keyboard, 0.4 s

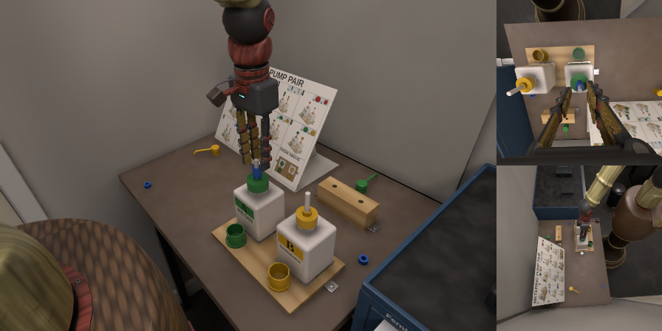R -10 392 562, 0 100 0, -63 0 78, 33. Base. Camera 610, -5 59 80, 100 8 0

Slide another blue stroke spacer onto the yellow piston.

> d75 r2 s15 z6
